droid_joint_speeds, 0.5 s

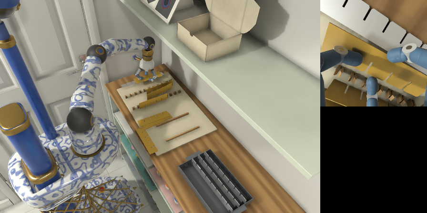R joints -51 66 -56 65 56 78 8, 575 267 47, -9 6 -99, 98 -17 -10, 42, tips 0 -26 131, 28 13 133, -28 13 133. Torso joints 541. Base. Camera -113 -831 1126, 41 56 -72, 80 -60 -1

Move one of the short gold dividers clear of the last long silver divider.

[0.02, -0.19, -0.11, 0.22, -0.04, 0.06, -0.23, 0.81, 0.000, 0.000, 0.000, 0.000, 0.000, 0.000, 0.000, 0.000, 0.000, -0.002, 0.000, 0.000, 0.000]
